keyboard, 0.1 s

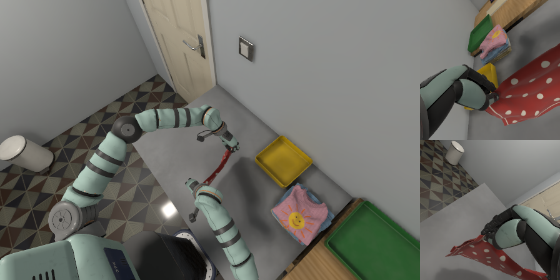R -148 798 201, -3 100 4, -63 -5 77, 0, tips 10 41 101, 19 44 104, 2 49 106. L 3 797 377, -1 100 0, -87 -1 48, 0, tips 15 -38 102, 19 -48 105, 4 -45 104. Base. Camera 983, -10 88 47, 99 11 0

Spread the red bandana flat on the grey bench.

R> d5 s5 L> d5 f1 s5
